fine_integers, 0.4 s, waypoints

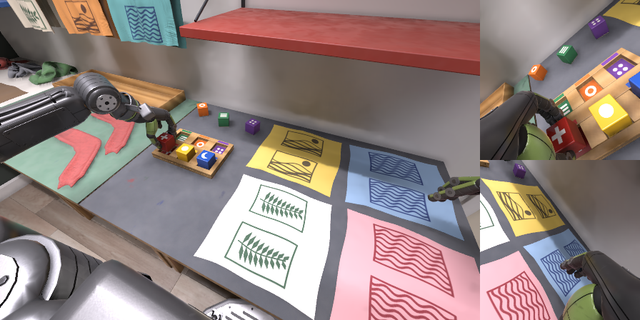R 381 -240 130, -1 0 -100, 91 42 -1, 96, tips 15 -12 123, 21 106 124, 4 106 125, -13 107 122, -28 104 102. L 415 442 54, 1 0 -100, -100 1 -1, 35, tips 15 -20 124, 24 -70 125, 7 -70 125, -10 -42 56, -22 -42 51. Base. Head 25 45. Camera 94 35 430, 64 30 -71, 42 -91 0
38139,-24047,13027,-16851,-26454,44,9600,1495,-1205,12306,2111,10566,12424,395,10633,12532,-1255,10669,12162,-2815,10436,10223,41471,44238,5409,-22079,22263,-62,3495,1511,-2011,12411,2369,-7006,12534,659,-7006,12491,-1045,-4233,5596,-2186,-4155,5076,0,0,0,4366,7862

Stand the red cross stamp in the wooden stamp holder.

38147,-24044,13024,-16847,-26448,58,9600,1492,-1200,12307,2113,10562,12425,393,10631,12533,-1256,10666,12164,-2816,10434,10224,41452,44177,4395,-22074,22264,-62,2025,1680,-3717,12057,2265,-6124,12348,623,-6120,12204,-1068,-4260,5569,-2143,-4152,5069,-17,-19,1,4366,7866
